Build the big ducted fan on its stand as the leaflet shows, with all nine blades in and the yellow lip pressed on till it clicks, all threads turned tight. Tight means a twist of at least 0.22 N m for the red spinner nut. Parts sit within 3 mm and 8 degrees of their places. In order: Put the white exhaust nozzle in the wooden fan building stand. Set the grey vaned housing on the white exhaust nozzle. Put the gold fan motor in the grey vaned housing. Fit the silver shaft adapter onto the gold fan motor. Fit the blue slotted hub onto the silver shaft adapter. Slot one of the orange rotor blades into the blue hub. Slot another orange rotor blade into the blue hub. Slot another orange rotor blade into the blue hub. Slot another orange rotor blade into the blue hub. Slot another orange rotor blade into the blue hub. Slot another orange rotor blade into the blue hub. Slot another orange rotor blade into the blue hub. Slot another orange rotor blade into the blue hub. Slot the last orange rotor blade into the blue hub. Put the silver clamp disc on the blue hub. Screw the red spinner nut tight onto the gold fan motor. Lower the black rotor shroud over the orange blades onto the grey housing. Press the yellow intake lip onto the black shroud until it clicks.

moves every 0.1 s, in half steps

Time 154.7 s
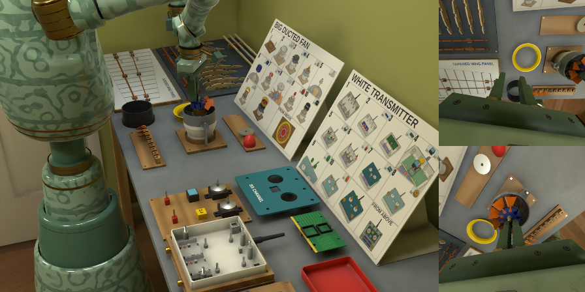C529 R474680642499600500468499405005e486580587 L465667694500600500506500400029e423597751

R500500500500500500510
R500500500500500500505
hold
hold
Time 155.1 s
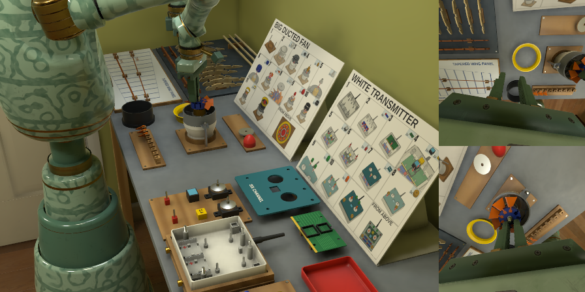C529 R474680642499600500468499405010e486580587 L465667694500600500506500400029e423597751

R497486499
R497466499
R491458500500496500500
R482468500500490500500
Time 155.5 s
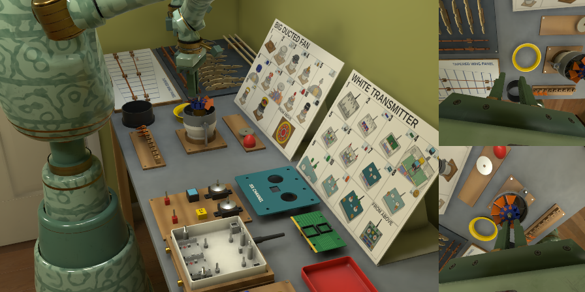C529 R473675642499600500469500405010e485576585 L465667694500600500506500400029e423597751

R464488500500482500500
R445506500500472500500
R431526500498466501500
R427544500498464501500
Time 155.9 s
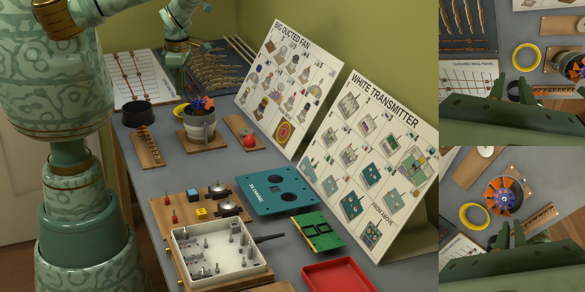C529 R463676642499600499488499401010e484575590 L465667694500600500506500400029e423597751

R427562500500464500500
R428574499500464500500
R433580499500466500500
R433580499501468502500
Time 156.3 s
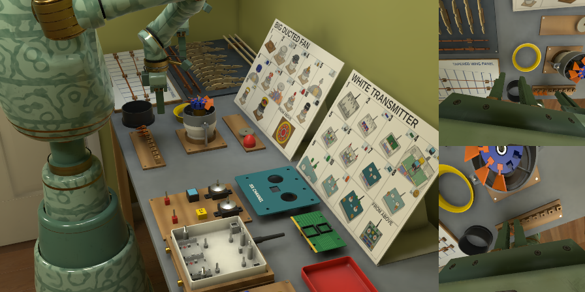C529 R448691642500600499514499401010e482586602 L465667694500600500506500400029e423597751

R444566498503474501500
R458548500502480499500
R476528501500488500500e492532515
hold
